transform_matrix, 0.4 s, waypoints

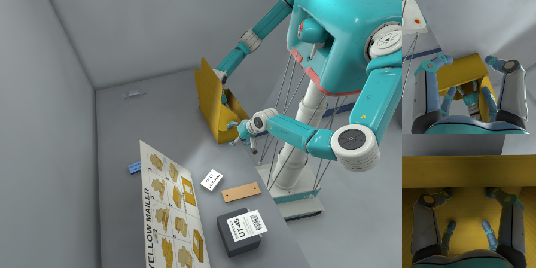R 457 -91 15, -1 0 -100, -82 58 1, 79, tips 0 -46 123, 47 0 123, 0 46 123, -46 0 123. L 429 159 108, 30 -46 -84, 73 68 -11, 79, tips 0 46 123, 46 0 123, 0 -46 123, -47 0 123. Base. Camera 649 799 891, -7 -66 -75, -98 17 -6
right matrix: -0.578 -0.816 -0.005 0.457 -0.816 0.578 0.005 -0.091 -0.001 0.007 -1.000 0.015; gripper: 0.079; thumb: 0.000 -0.046 0.123; index: 0.047 0.000 0.123; middle: 0.000 0.046 0.123; ring: -0.046 0.000 0.123
left matrix: -0.619 0.727 0.296 0.429 0.575 0.677 -0.459 0.159 -0.535 -0.114 -0.837 0.108; gripper: 0.079; thumb: 0.000 0.046 0.123; index: 0.046 0.000 0.123; middle: 0.000 -0.046 0.123; ring: -0.047 0.000 0.123
base: 0.000 0.000 0.000

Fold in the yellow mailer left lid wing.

right matrix: -0.580 -0.815 -0.005 0.456 -0.815 0.580 0.015 -0.092 -0.010 0.013 -1.000 0.003; index: 0.036 0.000 0.124; ring: -0.049 0.000 0.124
left matrix: -0.648 0.676 0.351 0.415 0.559 0.735 -0.384 0.108 -0.518 -0.053 -0.854 0.132; middle: 0.000 -0.047 0.123; ring: -0.046 0.000 0.123
